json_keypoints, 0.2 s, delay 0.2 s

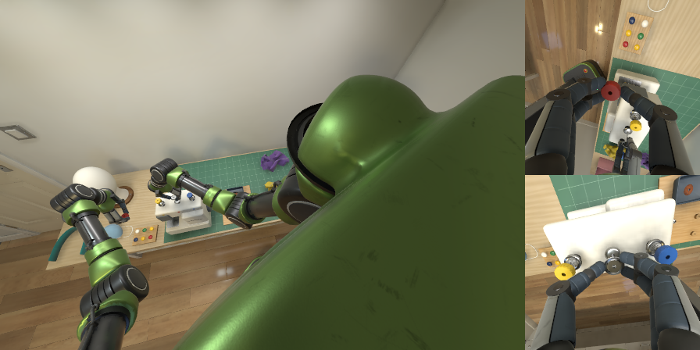R 643 -63 1048, -2 -1 -100, -70 -71 2, 19, tips 0 -18 144, 12 18 146, -12 18 146. L 703 123 1090, -17 10 -98, 82 -54 -19, 18, tips 0 18 145, 12 -17 146, -12 -17 146. Base. Camera 79 -54 1832, 33 -41 -85, -78 -62 0
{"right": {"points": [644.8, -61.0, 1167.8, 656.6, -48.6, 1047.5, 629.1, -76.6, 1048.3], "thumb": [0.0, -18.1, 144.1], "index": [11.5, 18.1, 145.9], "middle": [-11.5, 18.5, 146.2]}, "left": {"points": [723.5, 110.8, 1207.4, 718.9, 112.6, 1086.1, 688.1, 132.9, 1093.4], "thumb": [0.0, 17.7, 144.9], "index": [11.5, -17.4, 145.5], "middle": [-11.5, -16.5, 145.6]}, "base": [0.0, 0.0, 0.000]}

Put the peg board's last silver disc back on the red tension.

{"right": {"points": [645.1, -61.3, 1162.9, 651.9, -54.1, 1042.6, 634.5, -71.8, 1043.2], "thumb": [0.0, 1.3, 135.4], "index": [11.5, 0.1, 138.6], "middle": [-11.5, -0.1, 138.7]}, "left": {"points": [723.4, 110.8, 1207.7, 712.4, 116.7, 1087.8, 694.3, 128.6, 1092.1], "thumb": [0.0, 3.5, 139.3], "index": [11.5, -4.6, 140.7], "middle": [-11.5, -7.3, 142.7]}}
